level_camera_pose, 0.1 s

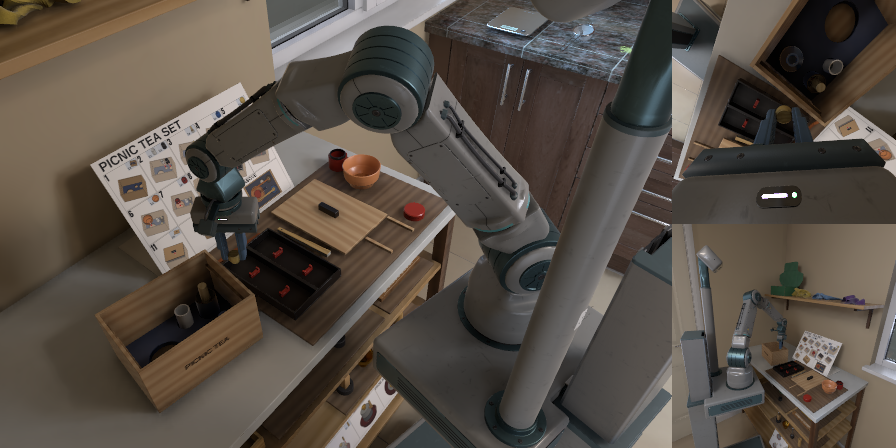R -216 717 701, -2 100 0, -100 -2 2, 23. Base. Camera 892, -2 68 73, 100 3 0
R446679425498600500400498502023 B500500500

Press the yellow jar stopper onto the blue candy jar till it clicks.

R441679413499600499400499502000
